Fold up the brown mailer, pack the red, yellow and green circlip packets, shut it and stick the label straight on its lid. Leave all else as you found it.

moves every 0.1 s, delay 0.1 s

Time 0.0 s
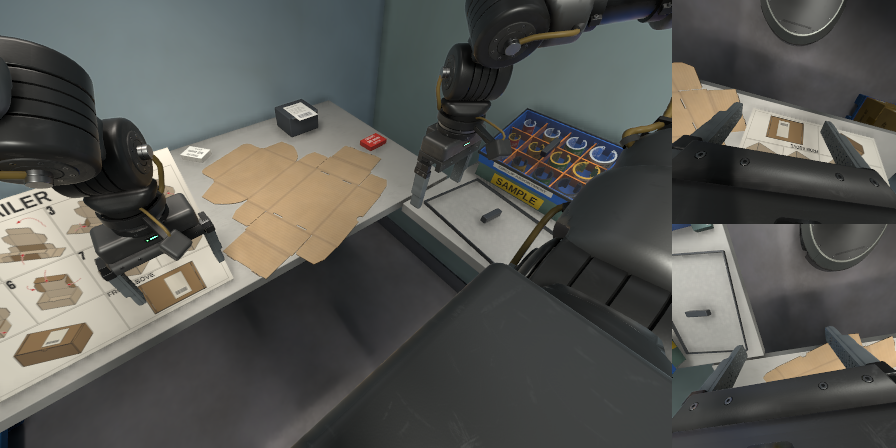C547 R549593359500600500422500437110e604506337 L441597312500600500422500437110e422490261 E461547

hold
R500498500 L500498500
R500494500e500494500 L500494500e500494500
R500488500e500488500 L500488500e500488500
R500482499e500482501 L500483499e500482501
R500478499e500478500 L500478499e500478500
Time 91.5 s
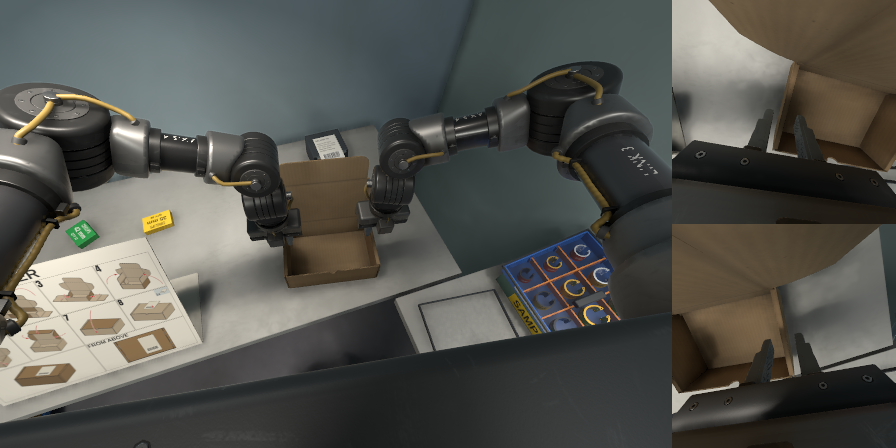C557 R525660348497599513599501516030e581564339 L467659339497599514599501515030e417560320 E491557

hold
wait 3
L499501499
L499501498
hold
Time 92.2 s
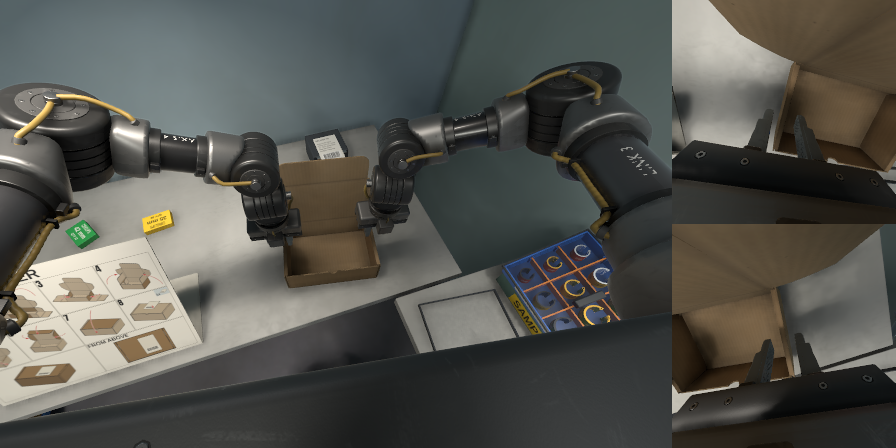C557 R525660348497599513599501516030e581564339 L467660339497599514599501515030e417560320 E491557

hold
hold
R525490499502497501510 L480489497501500500503
R549479500505494501536 L458480496502499501523
R561472507508490502500 L442482501503497501500
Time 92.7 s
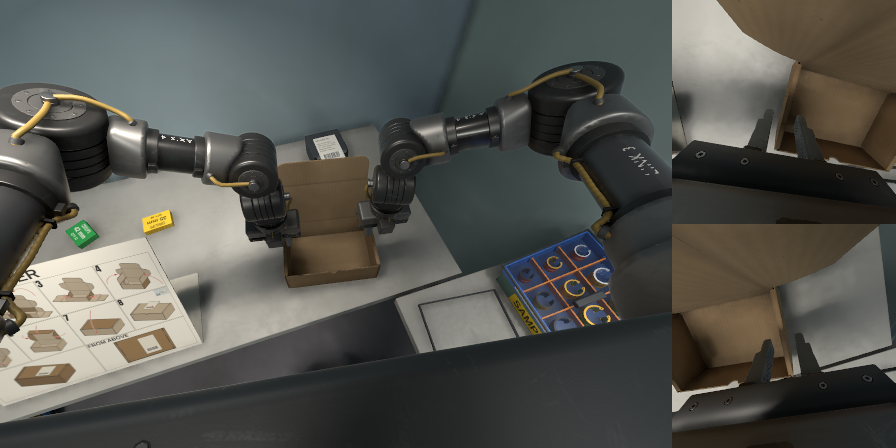C557 R528659347497599514599501517030e584563338 L464658338497599514599501514030e415559319 E491557

R557472516510486503540 L438491508505495501530
R549477532510486503540 L435499514506494501500e448494478
R540486546509488503540 L434503518507493501525e452496476
R526500559509490503533 L433506520507493501500e458498475
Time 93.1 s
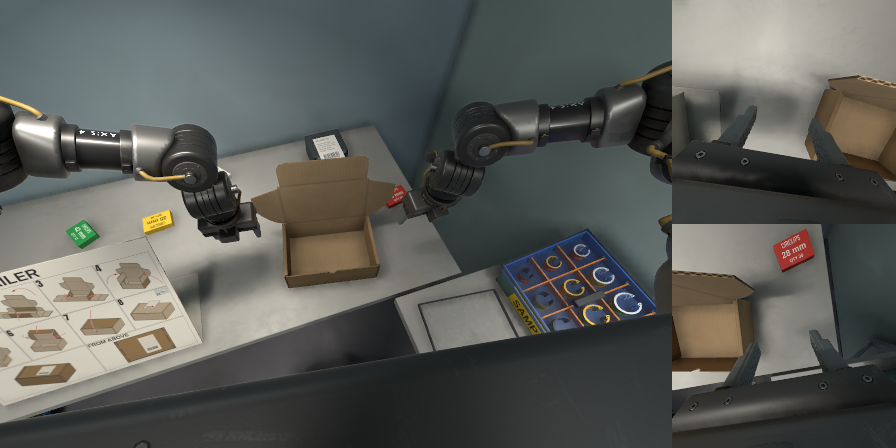C557 R550649354490596525594501533076e612556329 L440654341495598520598501520073e393555313 E491557

R511514562508492503500 L435508520506494501522
R497527559507494503500 L436508521506494502500
R487535554506496503500e472524514 L435509521506494502500
R480539544505497502500 L437510522507494502500
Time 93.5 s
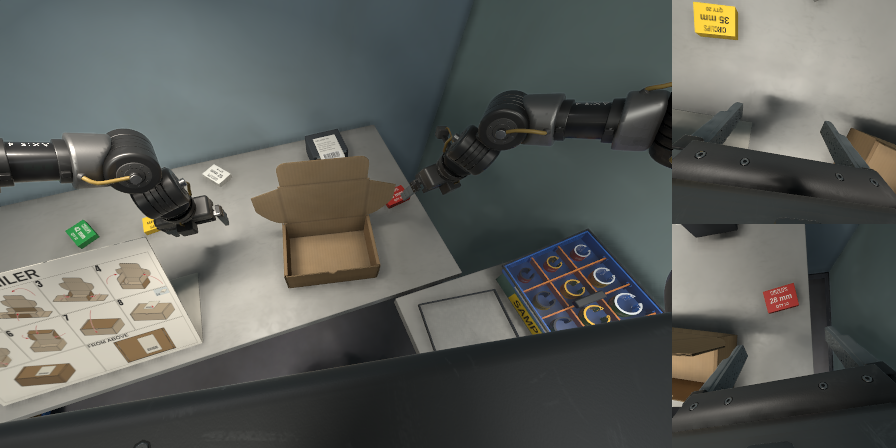C557 R557652378483593533590501544109e616559326 L413656349491596528596501529109e377555302 E491557

R478539535504498501500 L436511523507493502500
R482530521 L438513523507493502500
R488518511 L438514524506494503500
R494508503 L446515524505496502500e499512497
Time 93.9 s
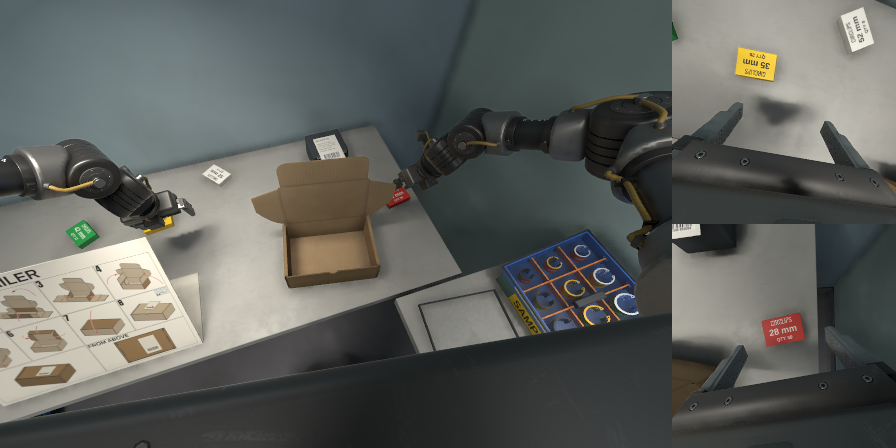C557 R551667392480591537588500547109e603570331 L388661358485592535592500538109e369558294 E491557

L454515522
L471512517
R500500500 L485509511
L497504506
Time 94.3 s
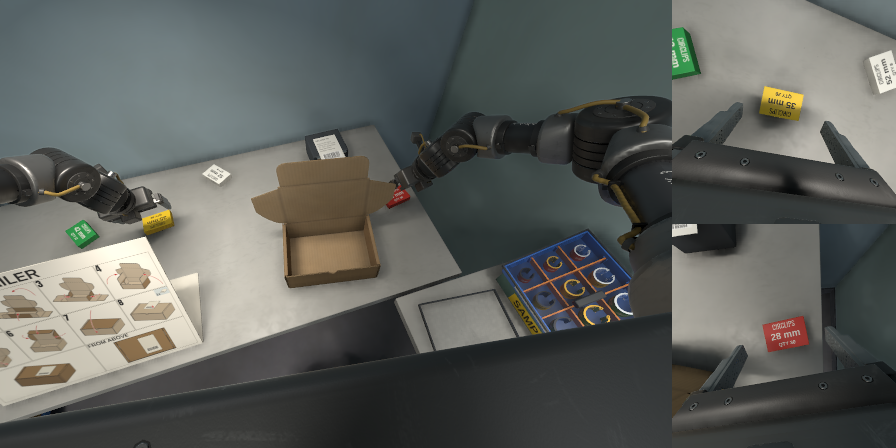C557 R549669393480591538588500547109e601571332 L368667367482591538591500542109e369563294 E491557

L500501502
hold
hold
hold
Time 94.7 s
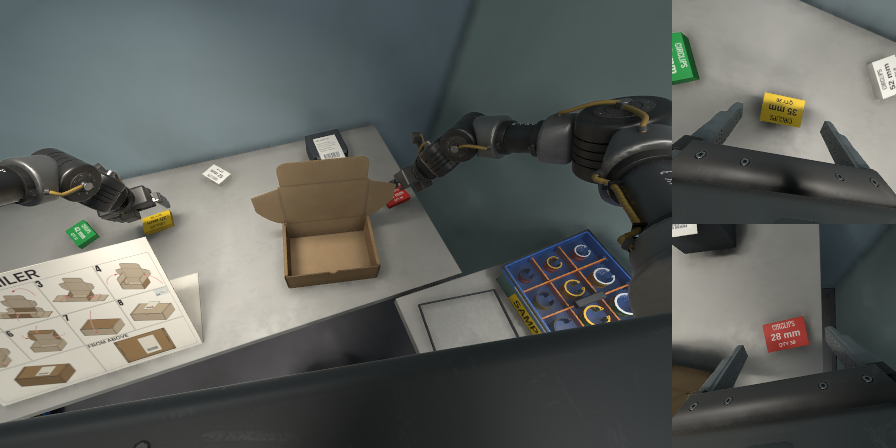C557 R549669393480590538588500547109e601571332 L367668368482591539591500541109e370565294 E491557

R499516502 L499518503500499500500
R498532503 L498534505500498500500
R497539504 L499541506
R497534505 L498535507
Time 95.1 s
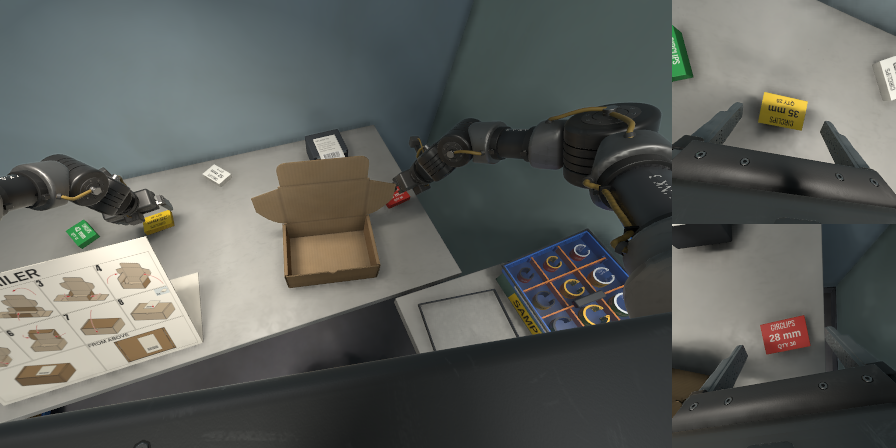C557 R549675394480591537588500547109e598575332 L367674369482591538590500543109e374570297 E491557

R498524504 L498525504
R499513501 L499514501
R500504500 L500505500
hold
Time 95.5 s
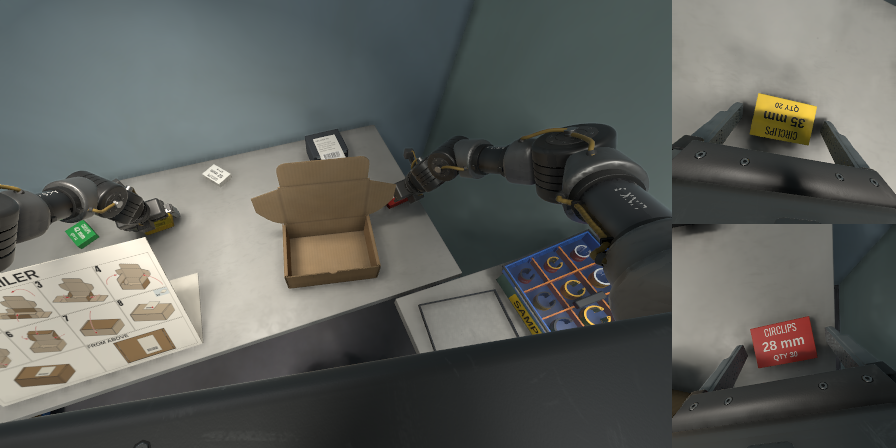C557 R548685395480591537588500547109e592583331 L366685371482591538590500543109e381580298 E491557

R500500500
R499500500500500500497 L500500500500500500497
R500500500
hold
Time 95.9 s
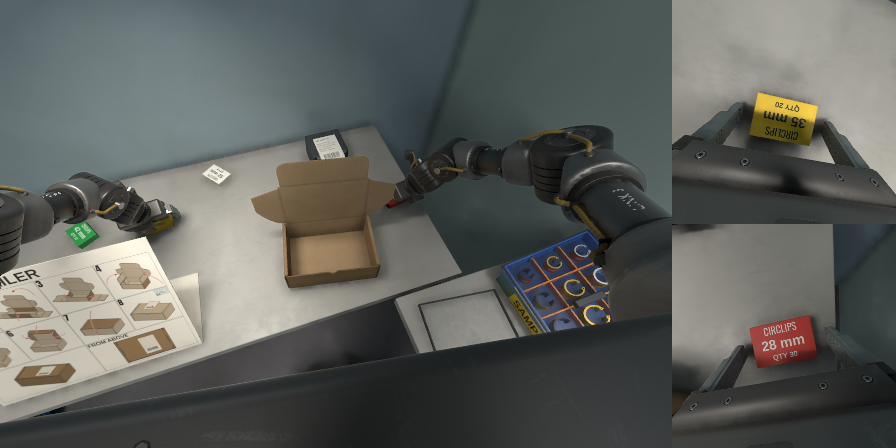C557 R548686395480591537588500547109e591583331 L366686371482591538590500543109e381580298 E491557

hold
R500500500500500500497
hold
R500500500500500500497
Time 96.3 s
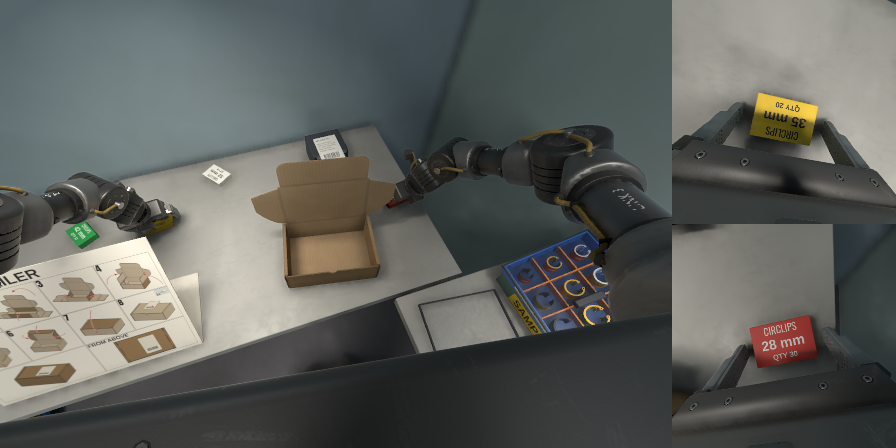C557 R548686396480591538588500547103e591583331 L366685371482590538590500543108e381580298 E491557

L500500500500500500497
R500499500500500500497
L501500499500500500497
R500500500500500500497
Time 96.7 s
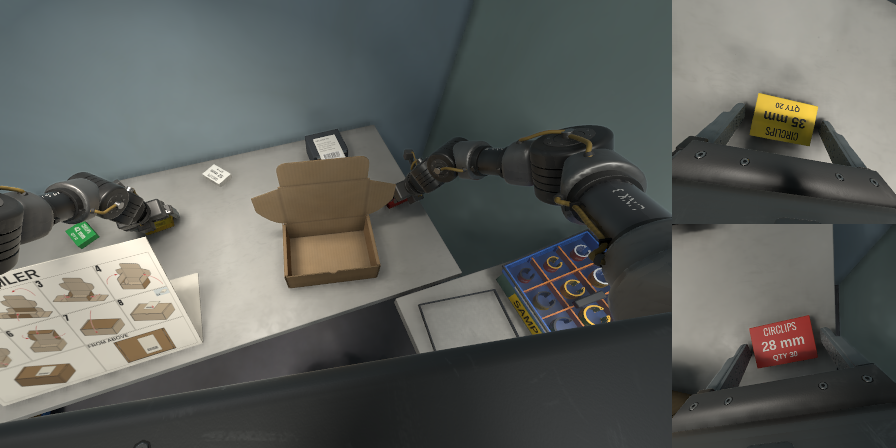C557 R548686395480591537588500547097e591583331 L366686371482590538590500543103e381580298 E491557

L500500500500500500497
R500500500500500500497
L500500500500500500497
R500500500500500500497
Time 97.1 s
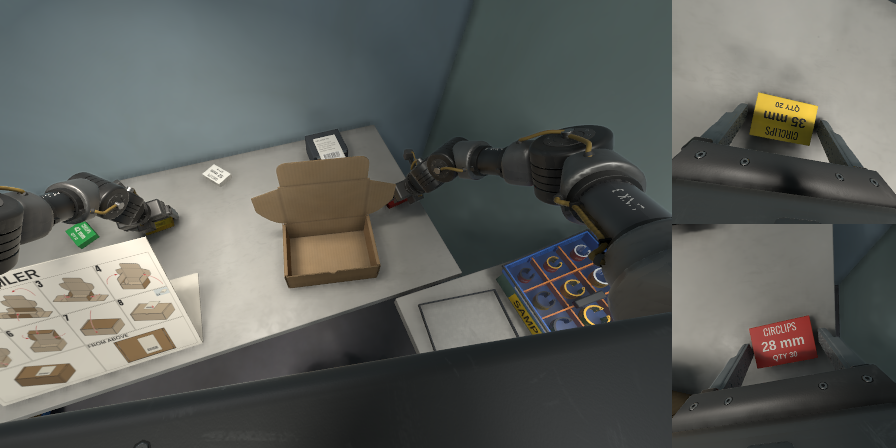C557 R548686396480591537588500547091e591583331 L366686371482590538590500543097e381580298 E491557

L500500500500500500497
R500500499500500500497
L500500500500500500497
R500500500500500500497
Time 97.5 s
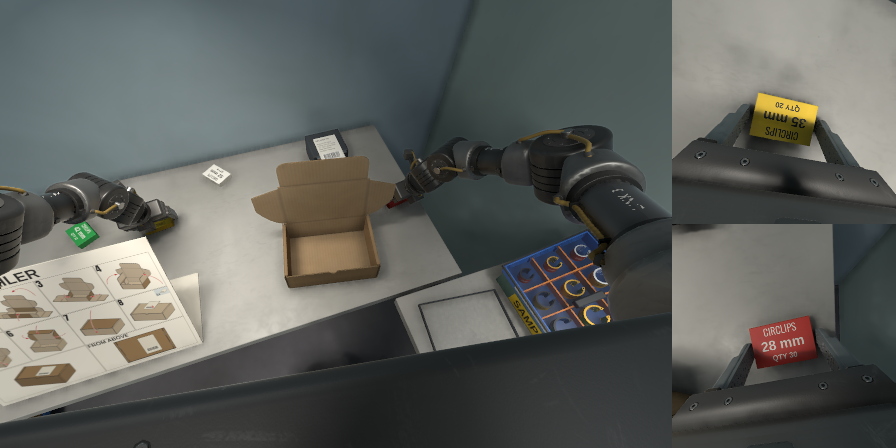C557 R548686396480591537588500547085e591583331 L366686371482591538590500543091e381580298 E491557

L500500499500500500497
R500500500500500500497
L500499500500500500497
R500499499500500500497
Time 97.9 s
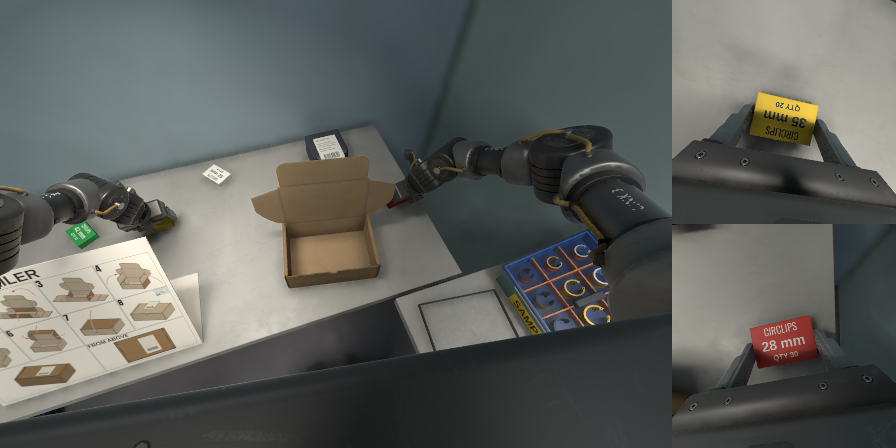C557 R548686396480591537588500547079e591583331 L366686371482591538590500543085e381580298 E491557

L500499500500500500497
hold
L500500500500500500497
hold
hold
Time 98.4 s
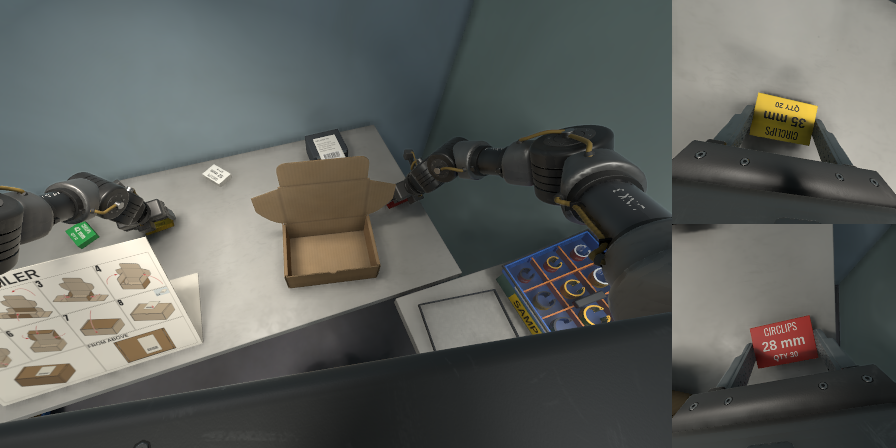C557 R548686395480591537588500547079e591583331 L366686371482591538590500543079e381580298 E491557

hold
hold
R500500500
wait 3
R500493500
R500486500
R500478501
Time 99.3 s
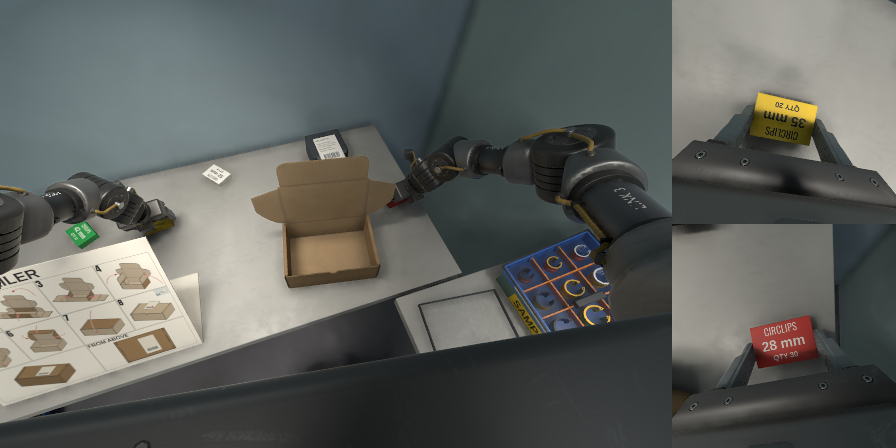C557 R548684395480591537588500547079e592583331 L366686371482591538590500543079e381580298 E491557

R502476496
R512473479
R522474459500498500500e549475486
R518473446500493500500
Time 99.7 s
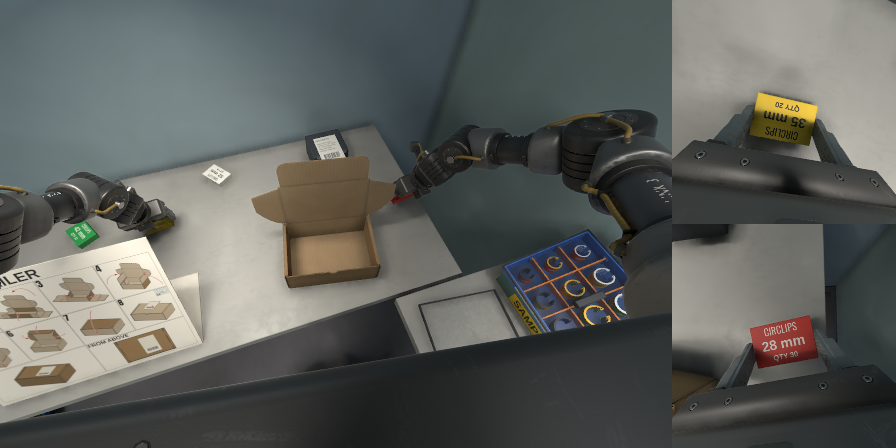C557 R551674390480591538588500547079e599576331 L366686371482591538590500543079e381580298 E491557

R506473439499488500500
R493474437499484500500
R482476439500483500500
R472478441500481500500
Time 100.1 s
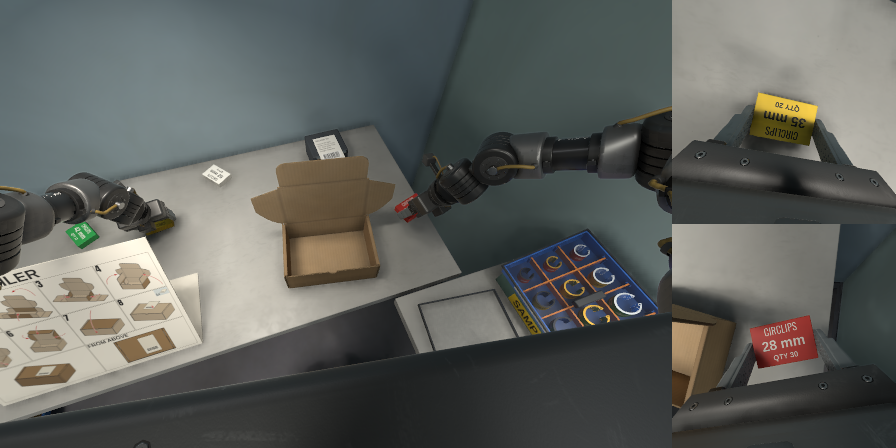C557 R552664367474591534579500561079e617567323 L366686371482591538590500543079e381580298 E491557

R465480444499480500500e500490503
R458482448499478500500e488492511
R452483452499476500500e477495517
R446486458499474500500e467498522
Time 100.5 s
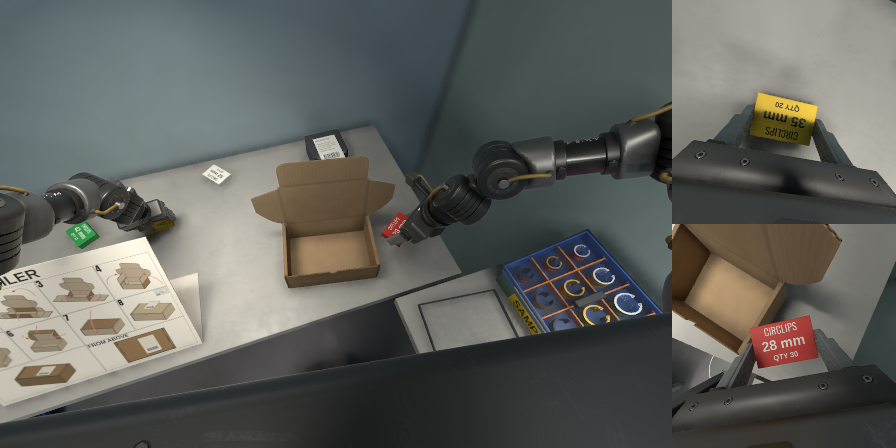C557 R538656344466591525559500581079e618563323 L366686371482591538590500543079e381580298 E491557

R441488465500472500500e456498526
R436493474500471500500e445500527
R435499484499470500500e440500525
R436505498499469500500e440503520
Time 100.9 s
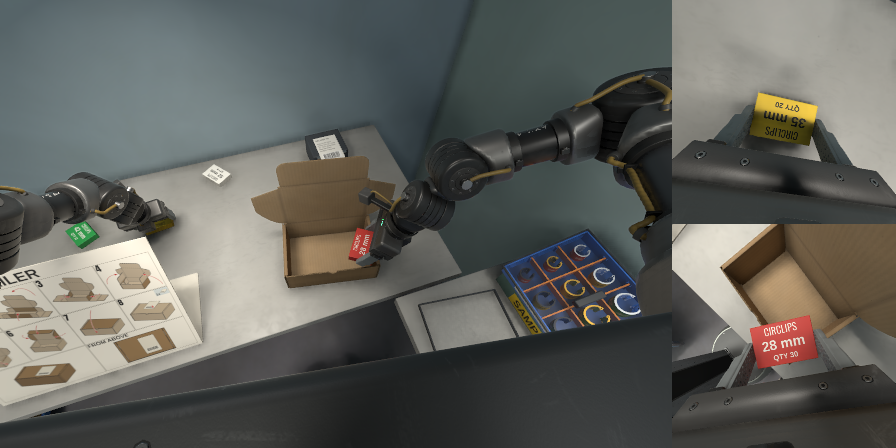C557 R513652332459591510523499597079e601563333 L366686371482591538590500543079e381580298 E491557

R439512510500470500500e438505515
R443520521500478501500e439509510
R450527527500489501500e444516504
R466538520
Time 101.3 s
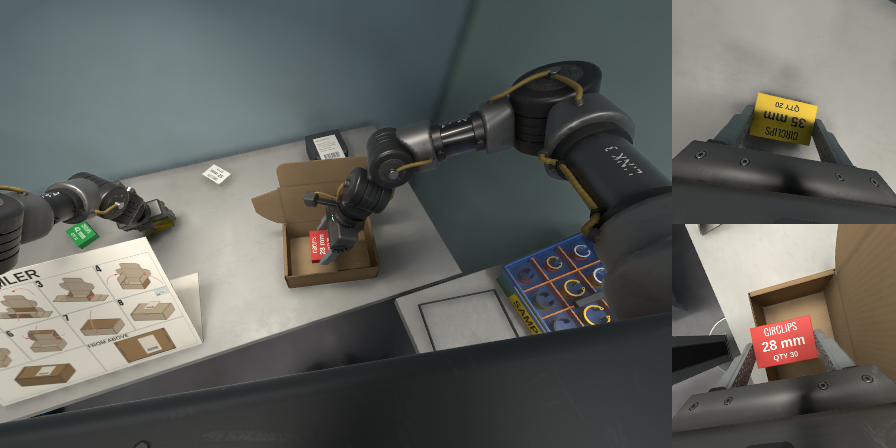C557 R489658336458591494487500599079e576564340 L366685371482591538590500543079e381580298 E491557

R482547508
R493548500
R496541499
R497532499
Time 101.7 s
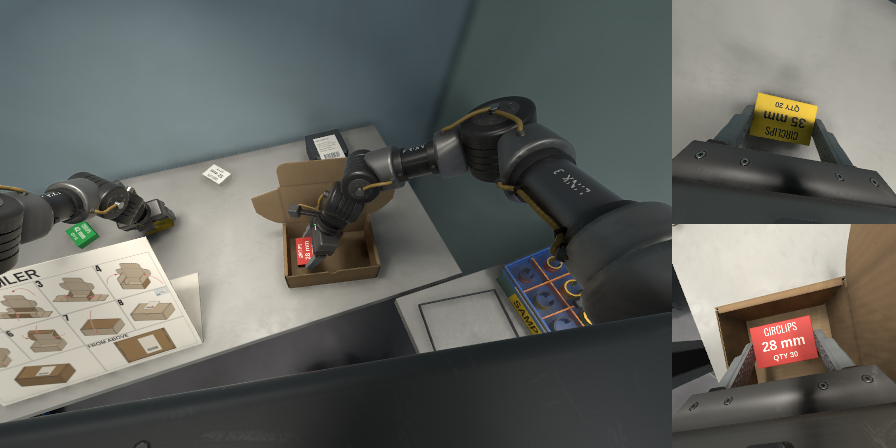C557 R481675340458591494486500599079e563576338 L366686371482591538590500543079e381580298 E491557

R497523499 L500499500
R498515500 L500493500
R499510500 L500486500
L500479500
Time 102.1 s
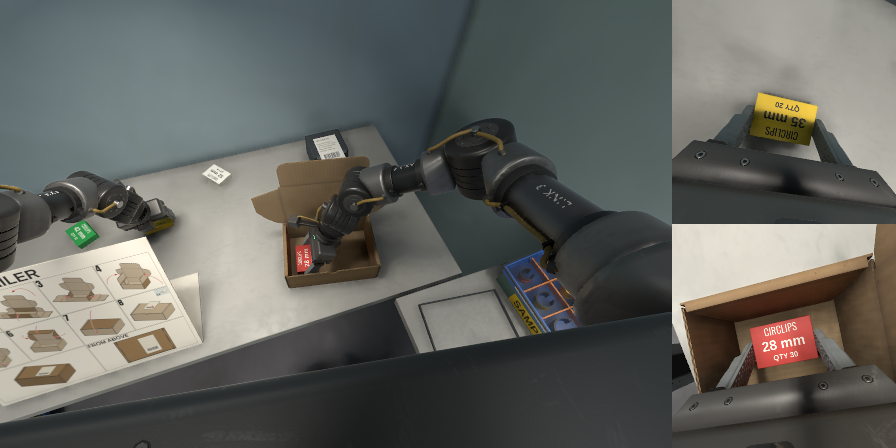C557 R480684340458591494487500599079e559584335 L366684371482591538590500543079e381579298 E491557

R501501499500500500515 L503473498
L520464493
L540456487500502500500e482461496
R500499500 L556455483500511500500e485460497
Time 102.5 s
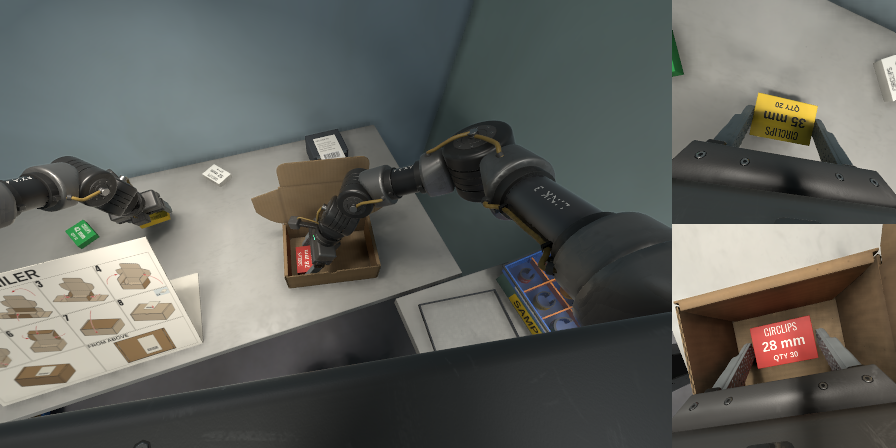C557 R480685339458591494486500599092e559585334 L371672369482591538590500543079e375571296 E491557

R501498500 L563461481500521500500
R502493500 L568467480500527500500
R503484501 L570470481499530500500
R505471501 L570473481499531500500
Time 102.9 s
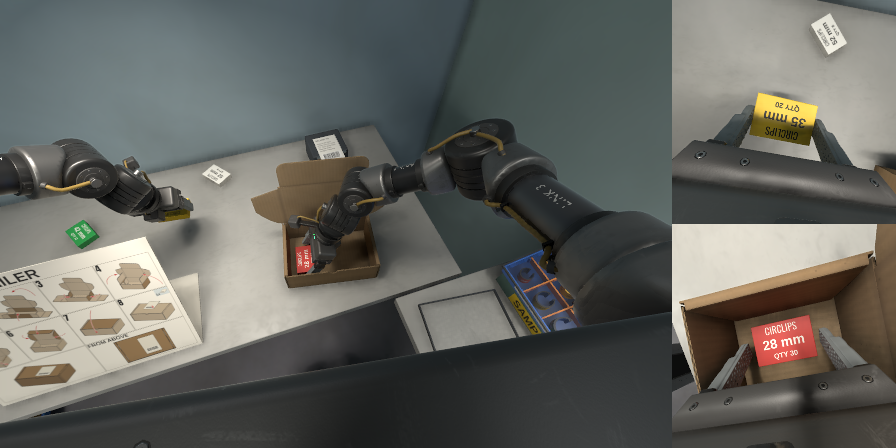C557 R480683340458591494487500599094e559584335 L396657362493590543599501515079e369557295 E491557

R507460501 L571474480499531500500e508482509
R509451501 L574475479500531499500e514482512
R512448500500501500500 L574477479500530499500e518483518
R523447496500506498500 L575479480500531500500
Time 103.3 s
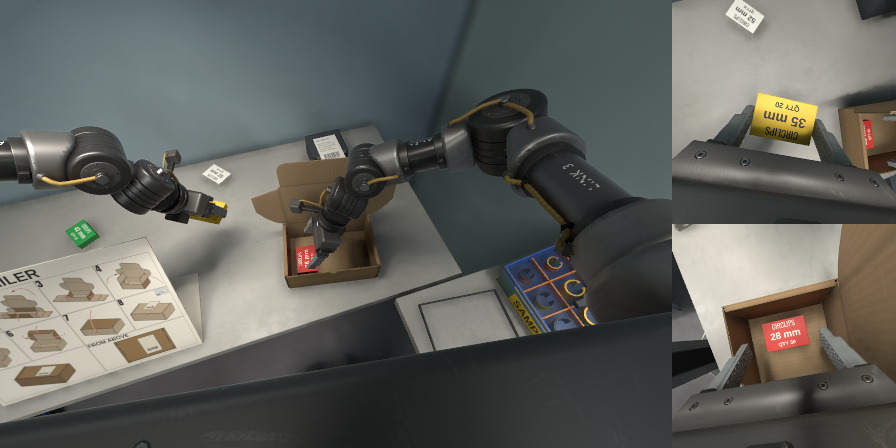C557 R483666340458591495487500599094e565574338 L425647354511590541596501473079e372549298 E491557

R535450492500512496500 L574482480499531500500
R544455495499523494500 L574484480499530500500
R550458499498533491497e527460500 L576486481500531500500e540492525
R552461503497538489500 L575490482500531500500e545494525
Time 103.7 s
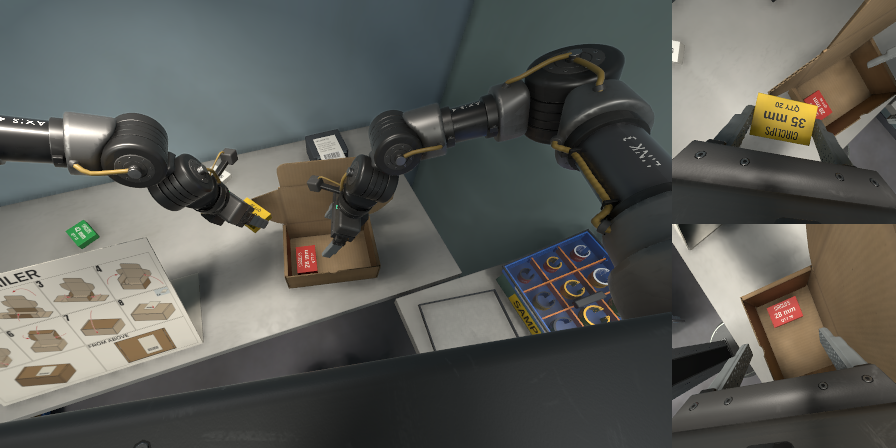C557 R498647338463593503510500599094e578559340 L455640346527591532576501435079e384545307 E491557

R552463505496538489500 L574494483499530499500e550496524
R552464505495539490500 L573501485499530499500
R552464505494539490500 L572508488500529500500
R554464505492540491500 L570521493500528500500
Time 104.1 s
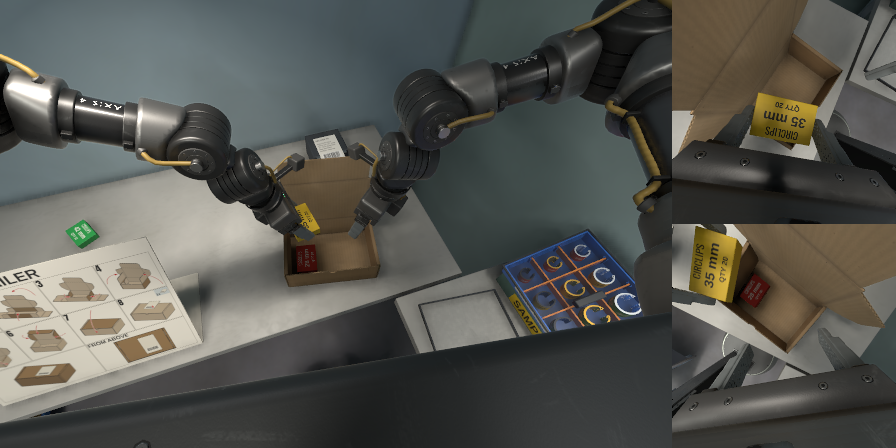C557 R519631340481597513560501580091e587543339 L485638340538591518542500409079e404543317 E491557

R554464505491540492500e525463487 L562534500500525500500
R555464505490540493500e527457482 L545551510500517499500
R553465505489538494500e530461479 L526560517
R548467505491530496500e533467476 L512562514
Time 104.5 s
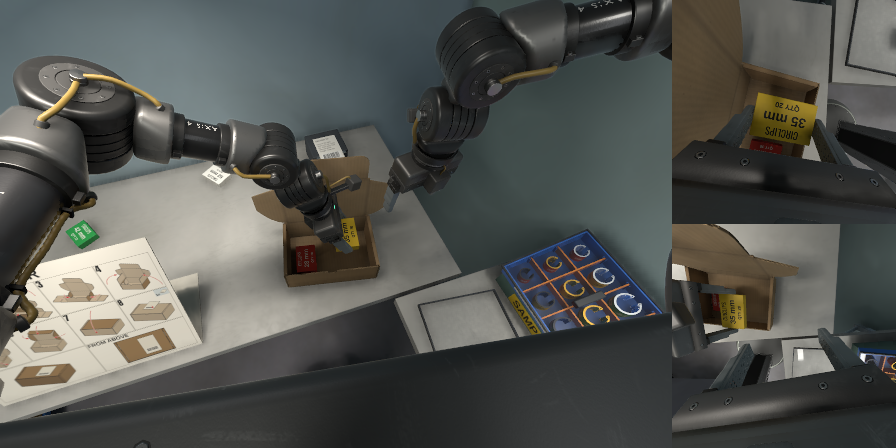C557 R540617342496600507593501538091e596527334 L507654341541591505514500401079e426554322 E491557

R542470504494520498500e530472475 L507556507
R531478503497510499500e522481481 L505549503
R519487502 L505541501
R508495501 L503532501
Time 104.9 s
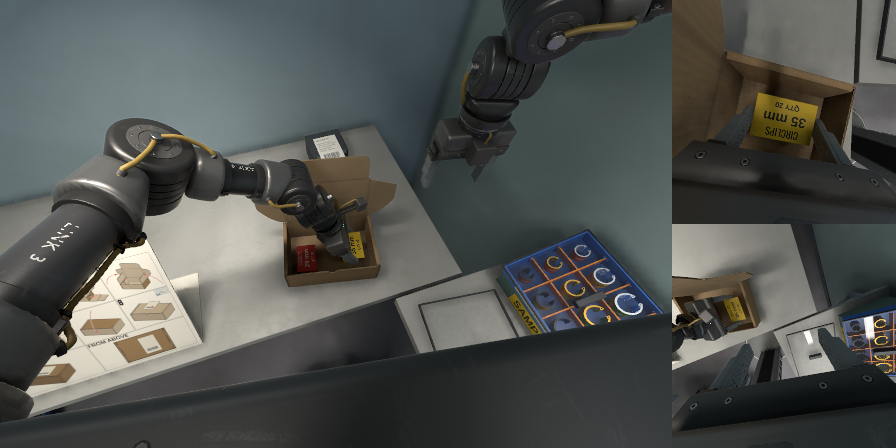C557 R556606344499600500599501514091e609516324 L512676344542591505513500401079e437572319 E491557

R502498501 L501523502e507524492
L500515501500500500500e504518494
L500509500
L500504500
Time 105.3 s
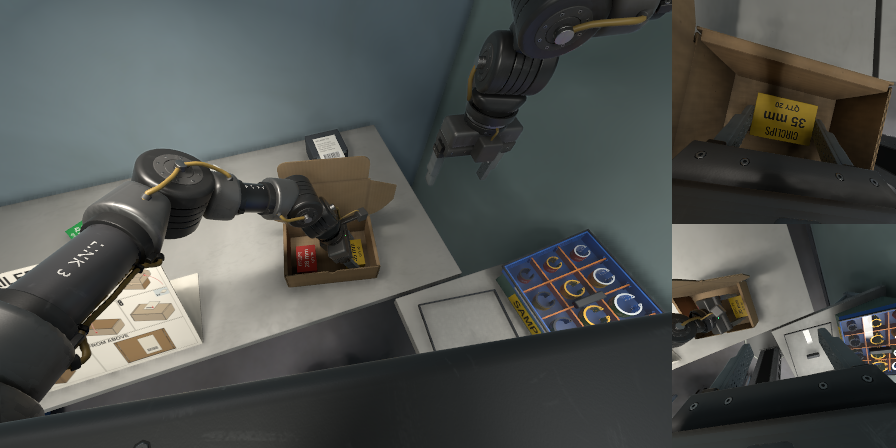C557 R557605344500600500599500514091e611515323 L513685344542591505514500401079e441582316 E491557

L500503499500500500515
L500503499500500500500
hold
hold
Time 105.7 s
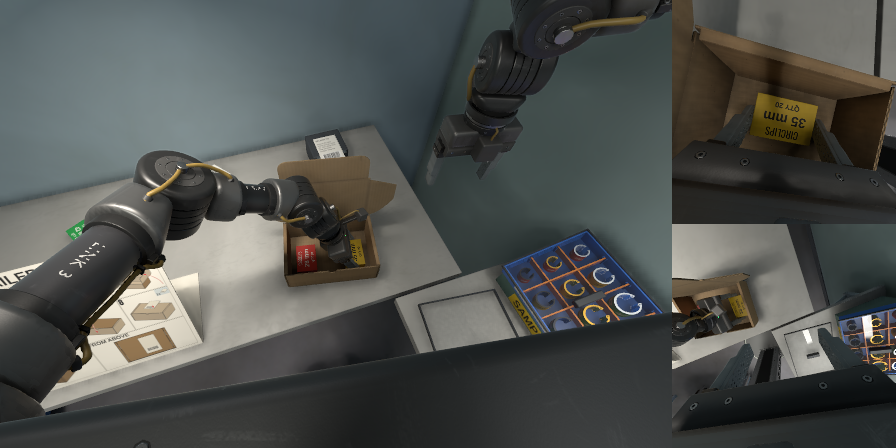C557 R557605344500600500599500514091e611515323 L513685345542591506513500401086e441583316 E491557

L499500500
L499499500
hold
hold
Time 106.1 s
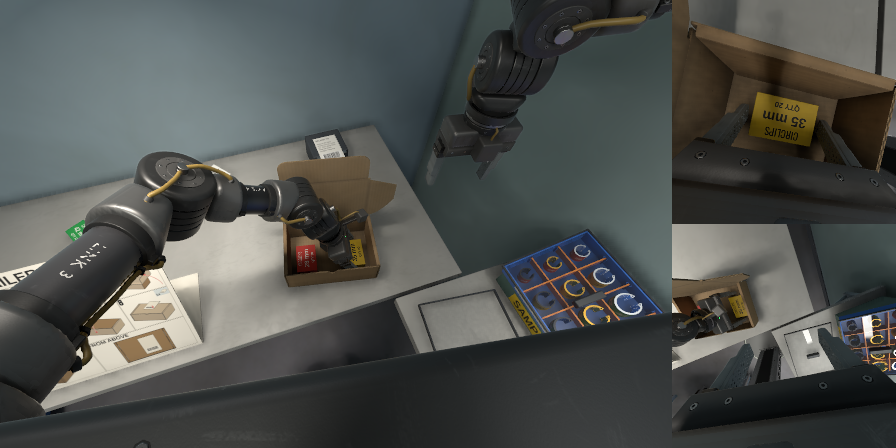C557 R557605344500600500599500514091e611515323 L513686344542591506514500401094e442583316 E491557

L500499500
L499493500
L497484500
L494470499
L493459499
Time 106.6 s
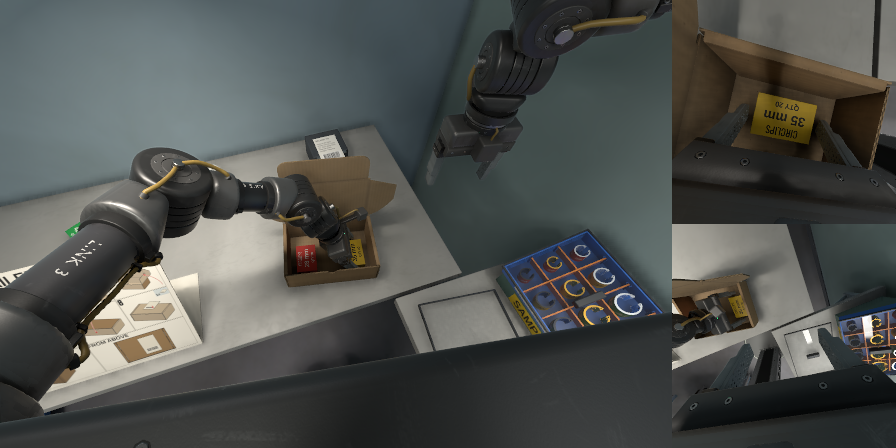C557 R557605344500600500599500514091e610515323 L512683344542591506514500401094e440581316 E491557

L491451499
L492452498
L495467499
L498487499
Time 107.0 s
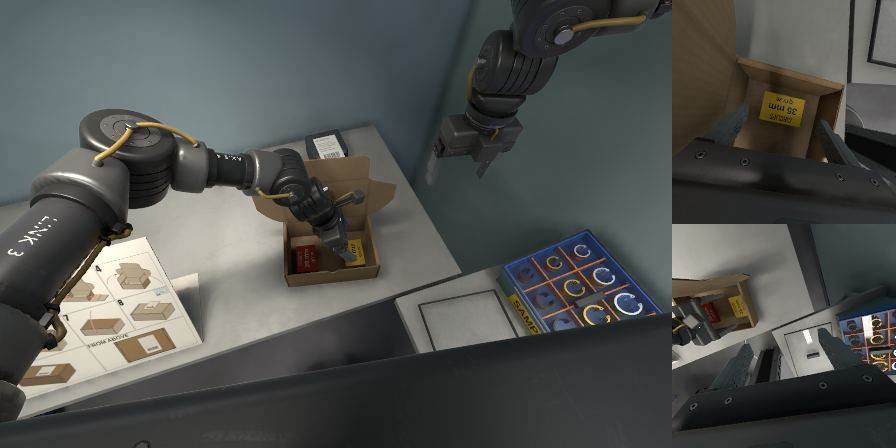C557 R557605344500600500599500514091e611515323 L509665344542591506514501401094e431567320 E491557

hold
hold
hold
L478483496500495501500
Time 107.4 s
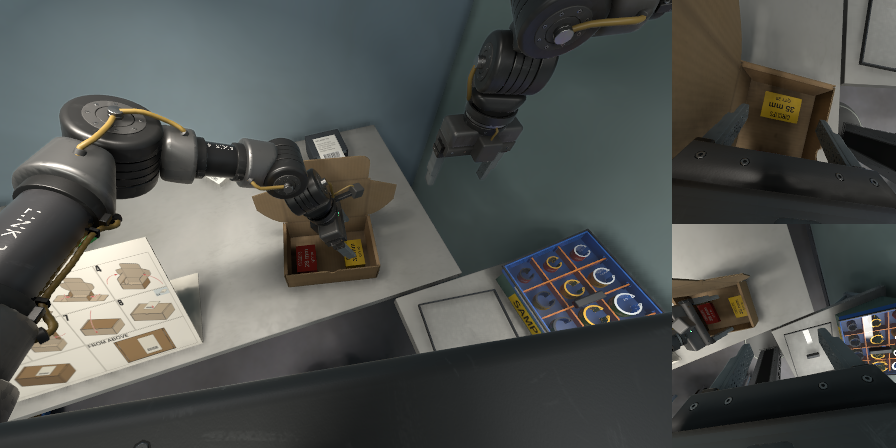C557 R557605344500600500599500514091e610515323 L509661344542591506514500401094e430565321 E491557

L455465492499489503500
L441455492498477506500
L439455490497467509500e461456496
Re500500500 L440455490495461510500e470454494
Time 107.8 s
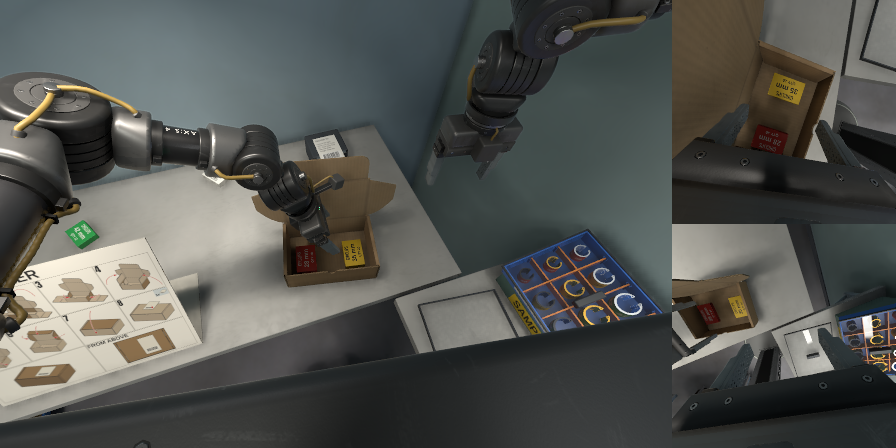C557 R557605344500600500599500514091e610515323 L494651341537592511529500404094e416556320 E491557

L441455490493459510500e475454492
L441455490492459509500e475456489
L440455489491459508500e475456486
L439455488490459507500e472457482
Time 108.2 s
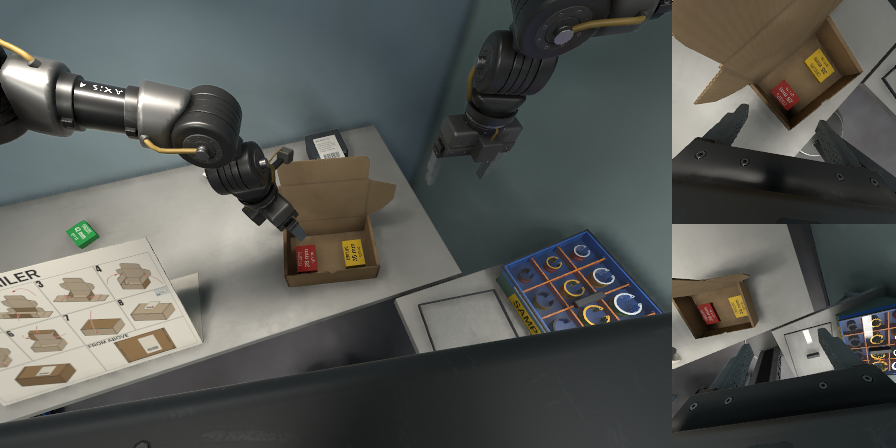C557 R557605344500600500599500514091e610516323 L470632337516597518575500434094e405538317 E491557

L439454487489459505500
L441455486489460504500
L442454486489461503500e467459468
L443454486491469501500e465459462
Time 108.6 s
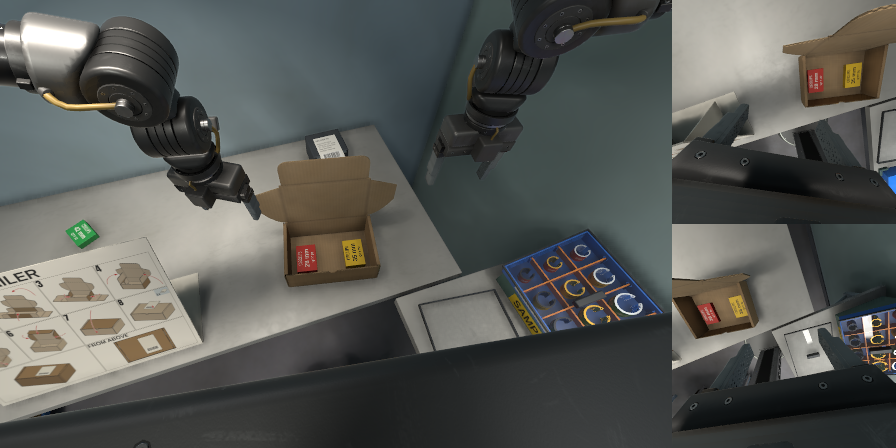C557 R557605344500600500599500514091e611515323 L447614332502600509599499484094e392523308 E491557

L448457487494481500500e465468461
L466472491497491500500
L485488496
hold
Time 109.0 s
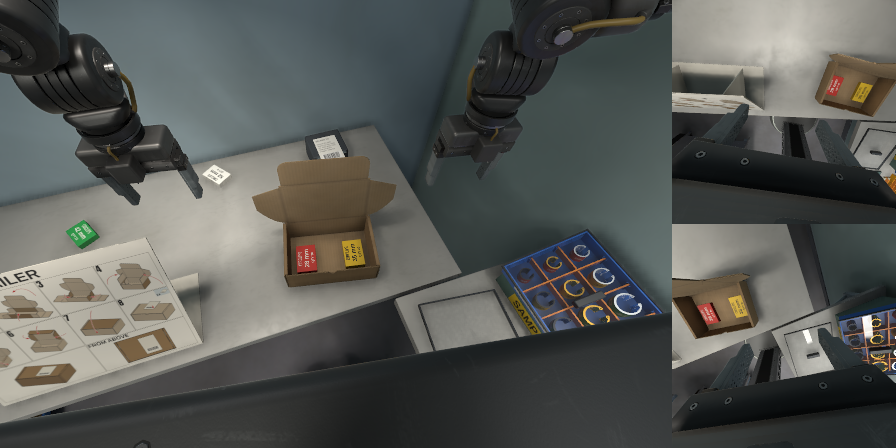C557 R557605344500600500599500514091e611516324 L427599328500600501599500515094e379510294 E491557

L501500502
hold
B500500501
B500500506
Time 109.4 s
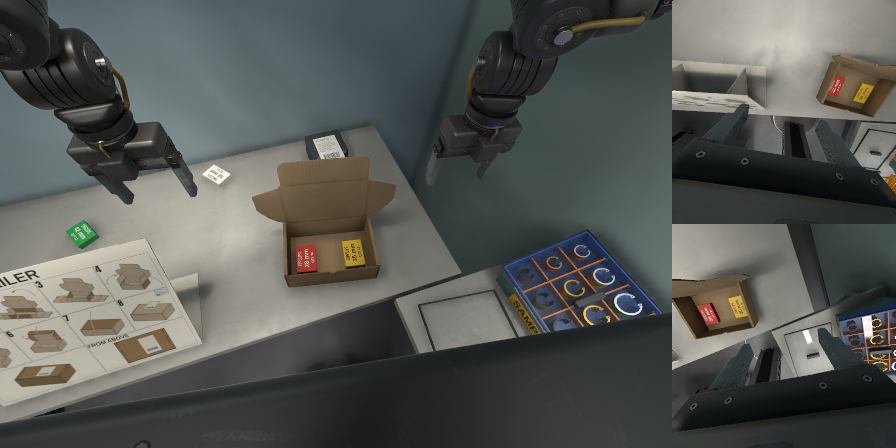C557 R557606344500600500599500514091e610516323 L426598327500600500599500515094e379510293 E491557

B500500513
B500500521
B500500528
B500500534
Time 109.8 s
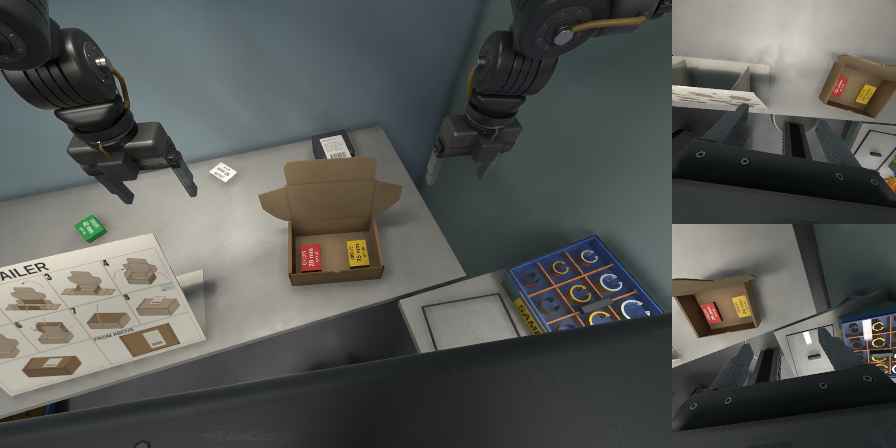C557 R557605344500600500599500514091e610516323 L426598328500600500599500515094e379510294 E491557

R498500500 L499500499 B500500539
B500500545
L499500499 B500500552
L499500499500499500500 B500500557
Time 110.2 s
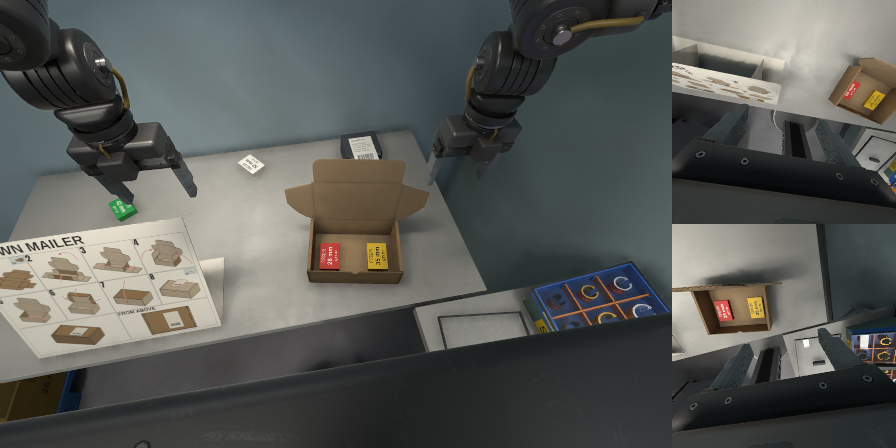C557 R556606344500600500599500514091e610516323 L426598327500600500599500515094e379510294 E491557

B500500561
L499500499 B500500565
B500500569
B500500573
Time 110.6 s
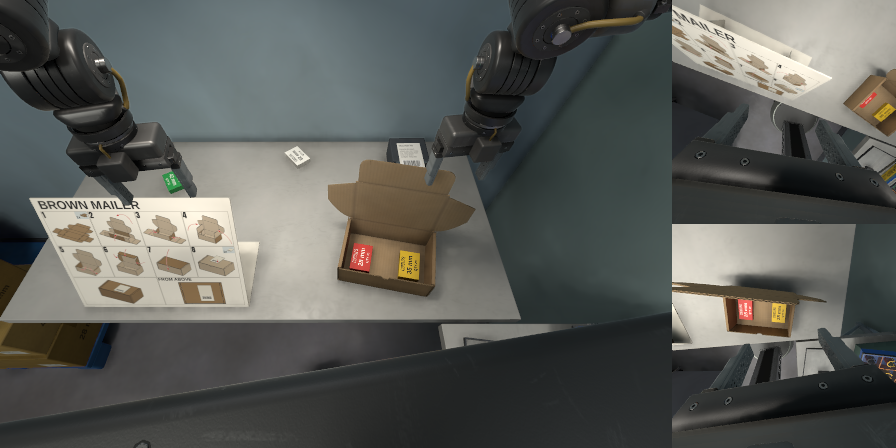C557 R556606344500600500599500514091e610516323 L426598327500600500599500516094e379510293 E491557

B500500577
R499500500 B500500580
B500500581
B500500581
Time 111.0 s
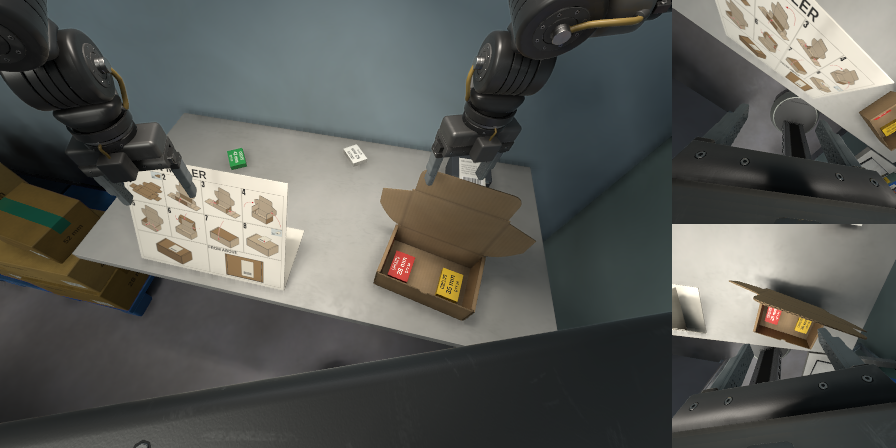C557 R556606344500600500599500514091e610516323 L426598327500600500599500516094e379510293 E491557

R500499499 B500500583
L500499499 B500500584
B500500585
B500500584
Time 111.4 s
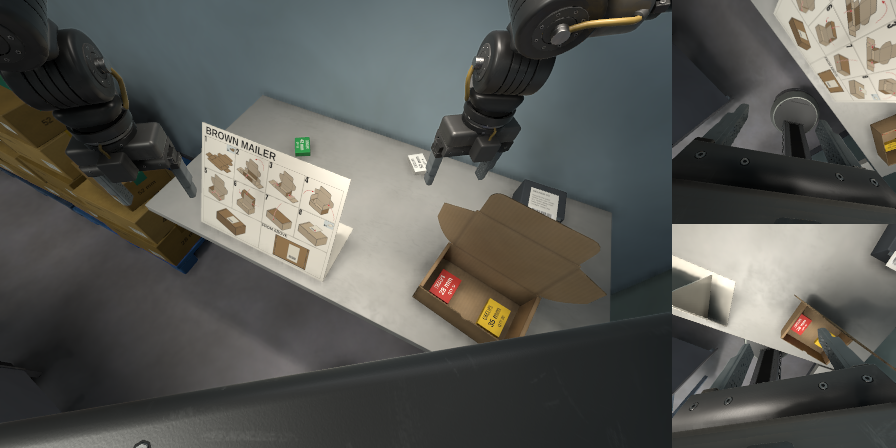C557 R556606344500600500599500514091e610516323 L426598327500600500599500516094e379510293 E491557

B500500581
B500500579
B500500578
B500500575
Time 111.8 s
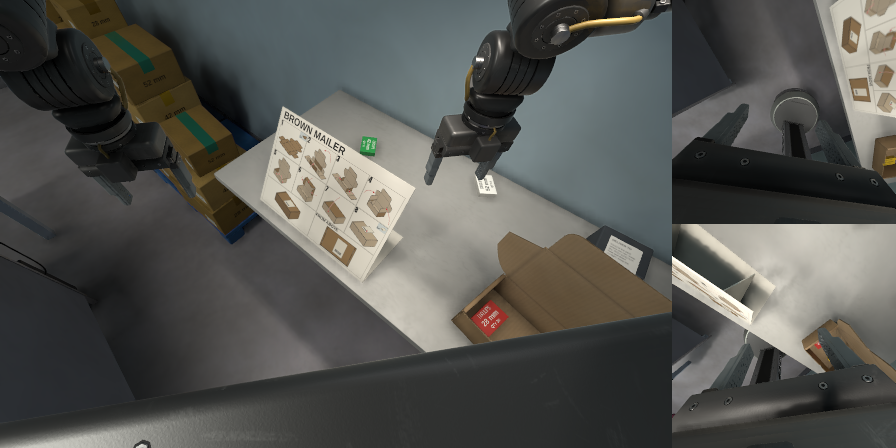C557 R556606344500600500599500514091e610516323 L426598327500600500599500516094e379510293 E491557

B500500570
B500500566
L501500500 B500500562
L501500500 B500500558
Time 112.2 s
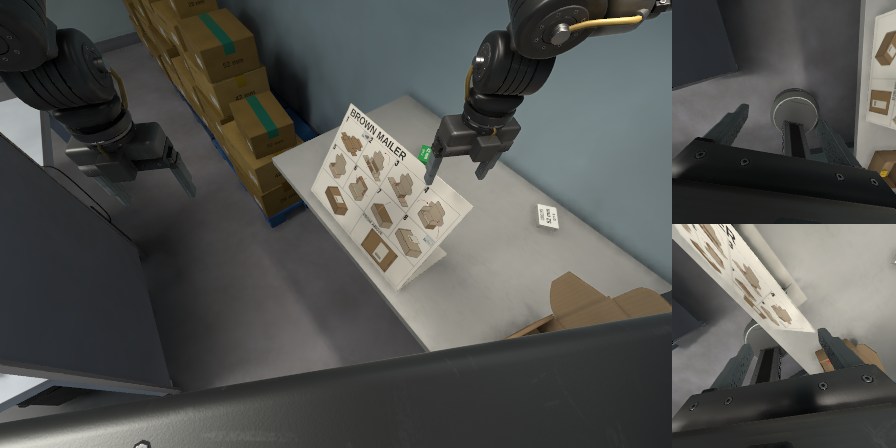C557 R556606344500600500599500514091e610516324 L426598327500600500599500516094e379510293 E491557

R501500499 B500500552
B500500546
B500500539
R502500500 B500500534
